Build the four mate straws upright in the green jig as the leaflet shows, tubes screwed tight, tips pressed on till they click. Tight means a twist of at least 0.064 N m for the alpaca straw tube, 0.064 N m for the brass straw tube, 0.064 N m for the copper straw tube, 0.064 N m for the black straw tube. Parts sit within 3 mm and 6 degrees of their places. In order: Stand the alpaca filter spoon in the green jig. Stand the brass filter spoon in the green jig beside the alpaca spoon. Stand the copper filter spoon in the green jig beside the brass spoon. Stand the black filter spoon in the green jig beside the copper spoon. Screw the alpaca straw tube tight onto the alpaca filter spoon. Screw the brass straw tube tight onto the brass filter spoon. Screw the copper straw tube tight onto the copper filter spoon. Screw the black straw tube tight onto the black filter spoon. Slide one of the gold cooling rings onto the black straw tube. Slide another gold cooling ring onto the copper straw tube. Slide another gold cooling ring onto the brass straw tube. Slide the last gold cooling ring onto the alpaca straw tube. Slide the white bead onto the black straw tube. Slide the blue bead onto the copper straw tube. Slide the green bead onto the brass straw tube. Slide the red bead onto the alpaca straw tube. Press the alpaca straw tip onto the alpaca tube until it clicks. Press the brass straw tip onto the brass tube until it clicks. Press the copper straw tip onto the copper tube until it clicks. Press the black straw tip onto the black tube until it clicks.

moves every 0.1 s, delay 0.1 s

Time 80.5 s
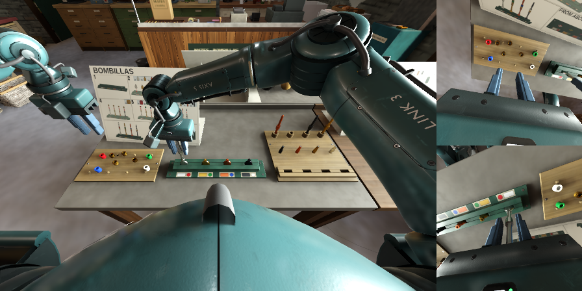C549 R469598326500600499400500508028e539520310 L406578330500600500600500500030e371529265 E500550

hold
R500486500
R500471500
R500457500
R500453499
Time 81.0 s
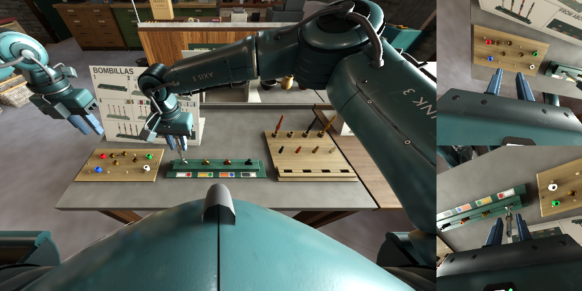C549 R469591326500600500400500508028e540517310 L406578330500600500600500500030e371529265 E500550

R502458500500499500500
R507469501500496500500
R520481506500489500500
R535489510499483500500
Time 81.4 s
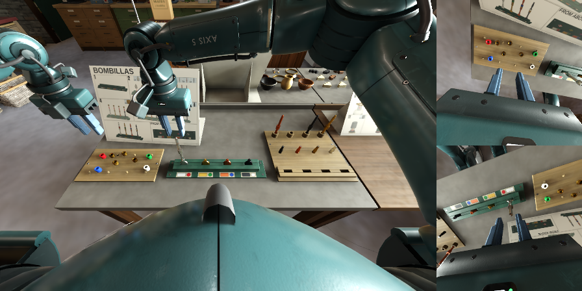C549 R471575326499600500400499504028e543509308 L406578330500600500600500500030e371529265 E500550

R547495513500479500500
R552499515500476499500
R554501515500475499500e548502499
R555502515500475499500e548502496
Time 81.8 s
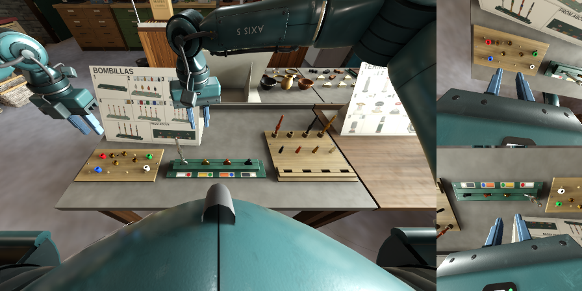C549 R490573332500600500404500473028e559508309 L406578330500600500600500500030e371529265 E500550

R555503515500475500500
R555504516500474500500
R554505516500474499500
R554504515500475499500
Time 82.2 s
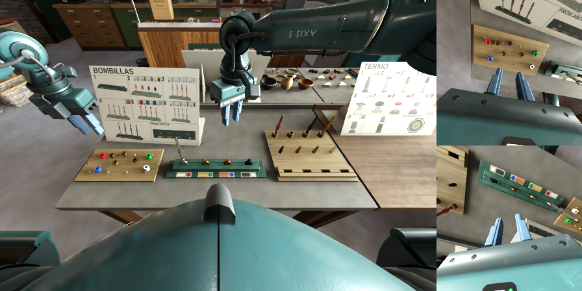C549 R513574338499600500420499441028e579510307 L406578330500600500600500500030e371529265 E500550

R554504515500475499500
R554505515500475500500
R554506515500474500500
R553506515500474500500e529508484
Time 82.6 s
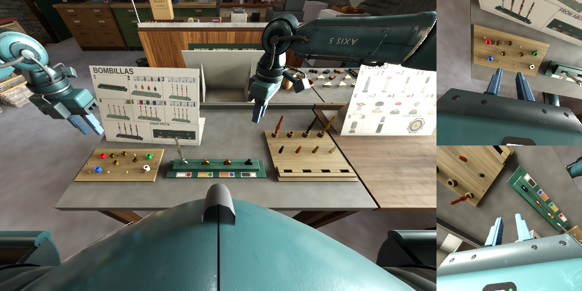C549 R533576343500600500442499419028e595515302 L406578330500600500600500500030e371529265 E500550

R554506515500474499500
R554506515500475499500
R555507515500475499500
R554506515500475500500
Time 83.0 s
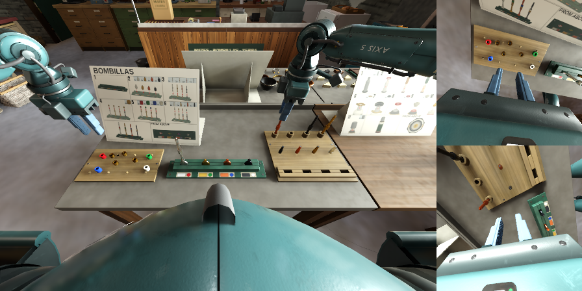C549 R558579350500600499479499402028e607520295 L406578330500600500600500500030e371529265 E500550

R553507515500474500500
R554508515500474500500
R553508515500474499500
R553508515500475499500
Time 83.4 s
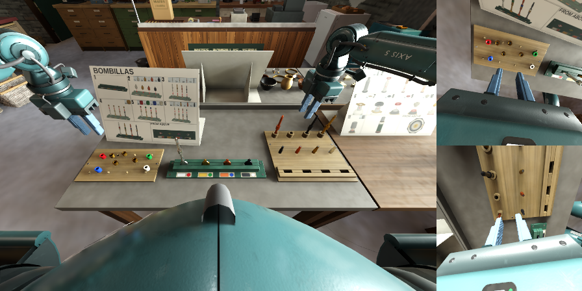C549 R581582356499600499515499401028e613524290 L406578330500600500600500500030e371529265 E500550

R554508515500474500500e503504497
R553509515500474500500
R552509515501475500500
R549511514501476499500
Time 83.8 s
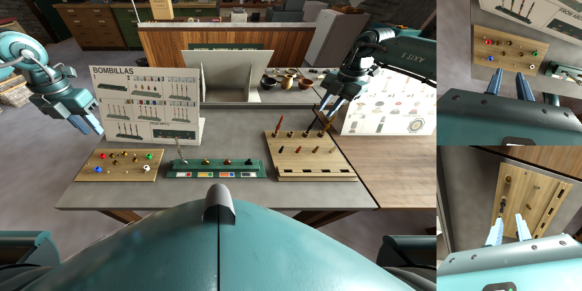C549 R603586362499600499550499413028e615526288 L406577330500600500600500500030e371529265 E500550

R539511512500480499500
R527509508500486499500
R513506504500492499500
hold
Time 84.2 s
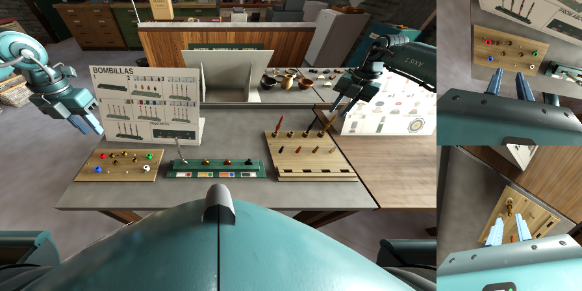C549 R618590366500600499569499428028e612530292 L406577330500600500600500500030e371529265 E500550

R500500501
hold
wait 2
R500506500
R501512500501500500500
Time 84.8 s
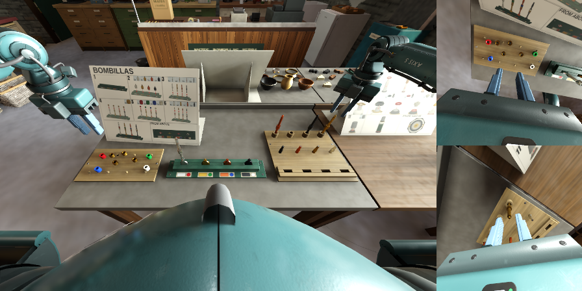C549 R618590366500600499571499429028e612530292 L406577330500600500600500500030e371529265 E500550

R501518500
R500520500
R499523501
R500523501
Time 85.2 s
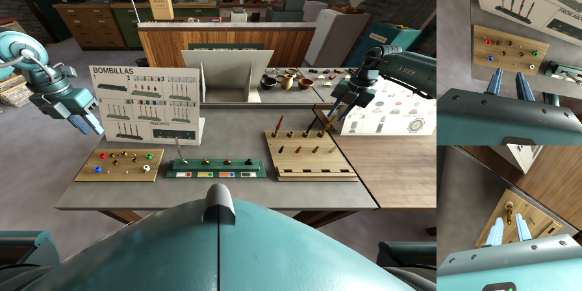C549 R618596366500600500571499429028e612533292 L406577330500600500600500500030e371529265 E500550

R500523500
R500522500
R500519500
R500515500
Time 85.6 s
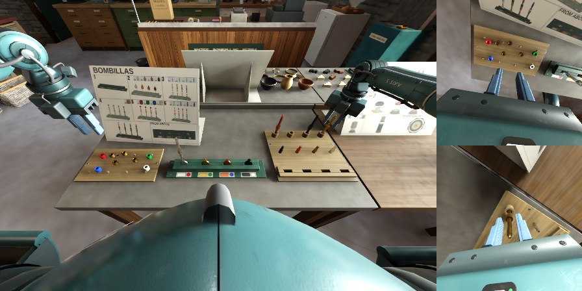C549 R618606366500600499571499429028e611537293 L406577330500600500600500500030e371529265 E500550

R500508500
hold
hold
R500500500500500500482
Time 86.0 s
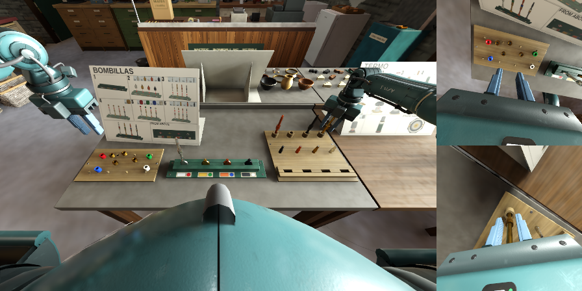C549 R618610366500600500571499429028e611539293 L406577330500600500600500500030e371529265 E500550

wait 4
R500500500500500500494
hold
hold
R500486500
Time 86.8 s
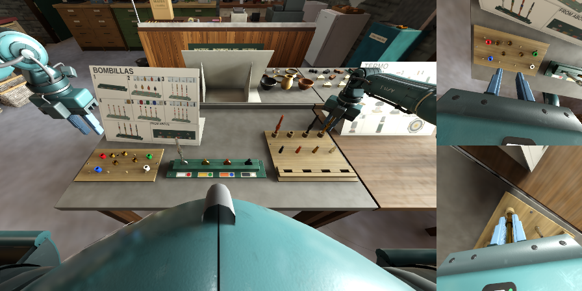C549 R618610366500600500571499429014e611539293 L406577330500600500600500500030e371529265 E500550

R500471500
R500457500
R498453499
R493456497500498500500
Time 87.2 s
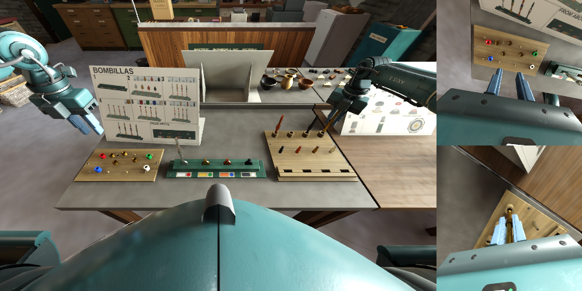C549 R618602366500600500571500429014e612535292 L406577330500600500600500500030e371529265 E500550

R484464494499496500500e504481493
R469473490499493500500e506484490
R457480486500492500500e507486491
R450487483500491500500
